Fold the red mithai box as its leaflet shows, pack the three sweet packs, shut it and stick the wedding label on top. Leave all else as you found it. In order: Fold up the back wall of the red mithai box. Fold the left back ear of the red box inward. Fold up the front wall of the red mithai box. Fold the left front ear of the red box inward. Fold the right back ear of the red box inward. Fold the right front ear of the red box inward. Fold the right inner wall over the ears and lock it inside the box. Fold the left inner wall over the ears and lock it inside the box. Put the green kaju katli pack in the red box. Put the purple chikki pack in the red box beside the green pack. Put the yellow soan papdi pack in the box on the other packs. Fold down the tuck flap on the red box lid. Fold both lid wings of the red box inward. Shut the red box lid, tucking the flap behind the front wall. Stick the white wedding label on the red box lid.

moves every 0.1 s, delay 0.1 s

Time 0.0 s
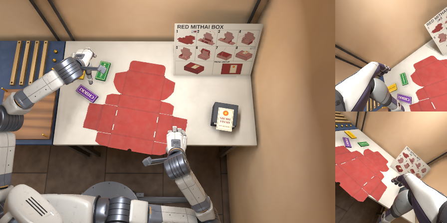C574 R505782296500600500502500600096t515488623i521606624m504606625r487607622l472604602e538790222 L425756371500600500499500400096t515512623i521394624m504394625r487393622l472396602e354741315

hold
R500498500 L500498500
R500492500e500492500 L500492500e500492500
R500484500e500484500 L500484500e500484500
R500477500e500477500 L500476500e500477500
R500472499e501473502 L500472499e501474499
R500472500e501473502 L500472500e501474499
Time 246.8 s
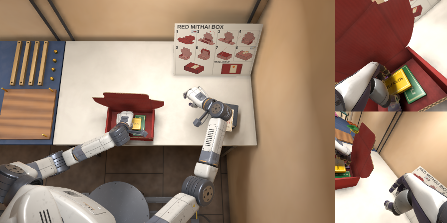C574 R524807354476596517443472577014t515526624i515567625m506543574r490540566l478539559e528770252 L455840335500600500496500400034t514487624i515420625m506455563r490457556l478458551e376810284

L500508500t501489499i502512499e495498506
L500504499t500496500i500504500
L500502500t500501500i500499500
Lt500503500i499497500
Lt500505500i500495500
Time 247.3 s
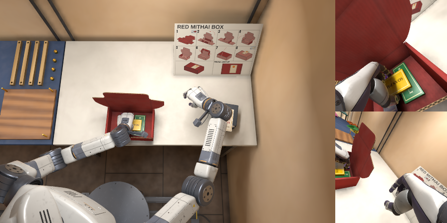C574 R524807354476596517443472577014t515526624i515567625m506543574r490540566l478539559e528770252 L455843335500600500496500400036t514488624i515419625m506455563r490457556l478458551e375810285

Lt501507500i500492500m500501505r500502504l501502502
Lt501505500i500495500m500501506r500501503l501502505
Lm500500506r500502507
Lt501500500m500500506r500500504
Lm500500505r500501503l500500504
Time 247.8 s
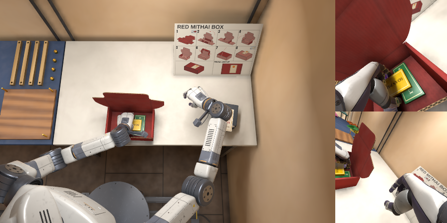C574 R524807354476596517443472577014t515526624i515567625m506543574r490540566l478539559e528770252 L455843335500600500496500400047t515495624i515411625m506456569r490459561l479461555e375810285

Lm500501504r500500502l500500504
Lr500500502
Lm500500501r500500502
Lr500500502
hold
Lr500501501
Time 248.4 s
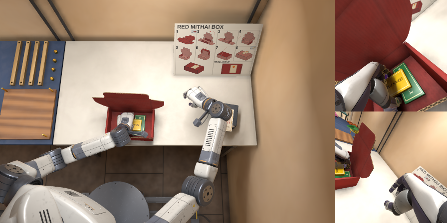C574 R524807354476596517443472577014t515526624i515567625m506543574r490540566l478539559e528770252 L455843335500600500496500400046t515495624i514411625m506456574r490459565l478460559e375810285

R500500494500502500500 L500494500
R500499484500506500500 L500485499
R500498470500511501500 L500471499
R498496458500515501500 L499460497501501500500
R497495450500518501500 L494455495502505499500
R496494446500519502500 L487458491504509497500e482497509
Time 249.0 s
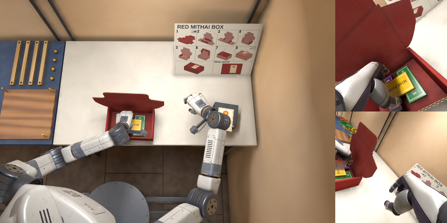C574 R524806342479596520456473585014t515526624i515567625m506543574r490540566l478539559e535778230 L454831334501600501495501400046t515495624i514411625m506456574r490460566l478460559e376809287

R496493446500520502500 L480464488505513496500
R495494446499520502500 L476467486507515495500
R495494447499519502500 L478472487506514495500
R496495447500519502500 L482478490505511496500
R497495448500519502500 L489485494503508497500
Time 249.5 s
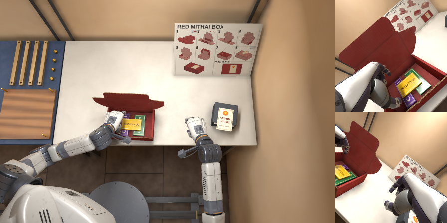C574 R522803316484595526486472595014t515526624i515567625m506543574r490540566l478539559e541778197 L445815329509599509474511404046t515495624i514411625m506456574r490460566l478460559e360807289

R497495449500519502500 L495493497502504499500
R497495454499517502500
R497496463499514501500
R498498475499510501500
R499499488
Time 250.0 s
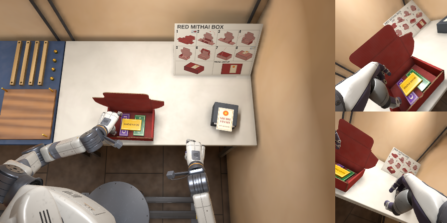C574 R522801295490595529512472595014t515526624i515567625m506543574r490540566l478539559e540772177 L443812328511599511470514406046t515495624i514411625m506456574r490460566l478460559e357807289

hold
hold
hold
B500500501
B502496508
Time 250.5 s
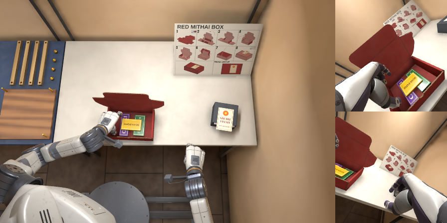C574 R521801292491595529517472595014t515526624i515567625m506543574r490540566l478539559e539771174 L443812328511599511470514406046t515495624i514411625m506456574r490460566l478460559e357807289

B506490521
B510481538
B513474552
B515468563
B515464570
